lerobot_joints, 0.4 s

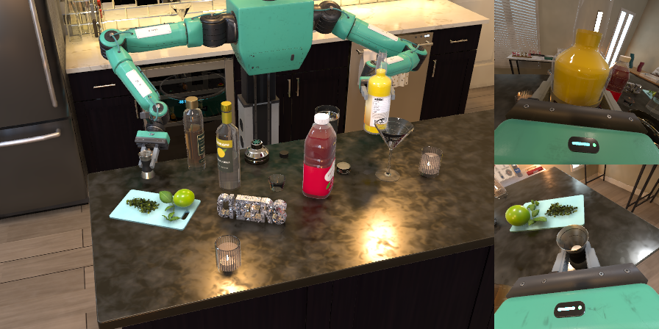R joints 86 91 -115 112 5 -44 -82, 558 -613 46, 77 -38 -51, -44 -90 0, 30. L joints 50 55 -58 121 -9 -39 -105, 673 195 233, 94 -34 0, -34 -94 -1, 81. Torso joints 840. Base. Camera 2230 -715 1042, -82 23 -52, 28 96 -2
{"right_j1.pos": 85.8, "right_j2.pos": 90.6, "right_j3.pos": -114.7, "right_j4.pos": 111.8, "right_j5.pos": 5.4, "right_j6.pos": -43.7, "right_j7.pos": -81.9, "right_grip.pos": 27, "left_j1.pos": 50.1, "left_j2.pos": 55.0, "left_j3.pos": -58.0, "left_j4.pos": 121.0, "left_j5.pos": -8.8, "left_j6.pos": -39.0, "left_j7.pos": -105.0, "left_grip.pos": 73, "t1.pos": 840.2, "forward.pos": 0.0, "left.pos": 0.0, "turn_left.pos": 0.0}

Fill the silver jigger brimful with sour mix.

{"right_j1.pos": 85.7, "right_j2.pos": 90.5, "right_j3.pos": -114.7, "right_j4.pos": 111.8, "right_j5.pos": 5.3, "right_j6.pos": -43.8, "right_j7.pos": -81.8, "right_grip.pos": 0, "left_j1.pos": 50.3, "left_j2.pos": 55.0, "left_j3.pos": -58.0, "left_j4.pos": 121.2, "left_j5.pos": -8.6, "left_j6.pos": -39.2, "left_j7.pos": -105.1, "left_grip.pos": 64, "t1.pos": 840.6, "forward.pos": 0.0, "left.pos": 0.0, "turn_left.pos": 0.0}
